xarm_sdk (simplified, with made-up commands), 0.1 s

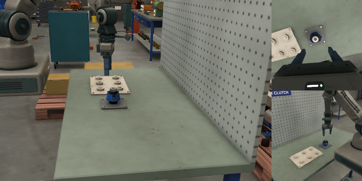R 431 -3 163, 1 -1 -100, -21 -98 0, 80. Base. Camera 316 -1242 498, 18 93 -33, 98 -18 2
arm.set_servo_cartesian([431.2, -3.2, 162.5, 179.8, -0.6, -12.0])
arm.set_gripper_position(617)
base.move(0.0, 0.0, 0.0)

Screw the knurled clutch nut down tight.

arm.set_servo_cartesian([416.8, -3.7, 175.4, 179.8, -0.5, -12.1])
base.move(0.1, 0.0, 0.0)
